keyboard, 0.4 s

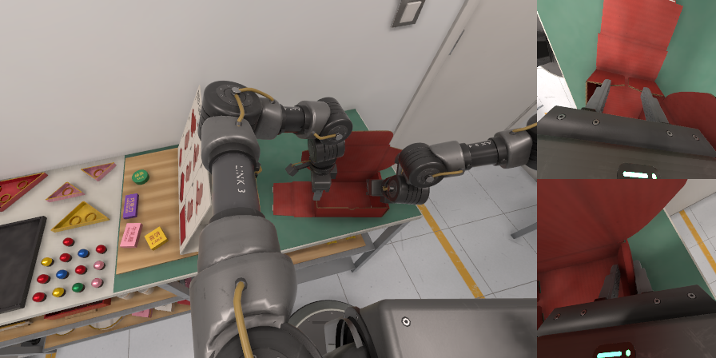R 328 734 437, 0 83 56, 100 1 -2, 25. L 126 695 410, 1 100 1, 2 -1 100, 54. Base. Camera 766, -3 84 54, 100 3 0

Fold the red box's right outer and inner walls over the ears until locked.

R> x16 L> z2 B 0 0 -0.1
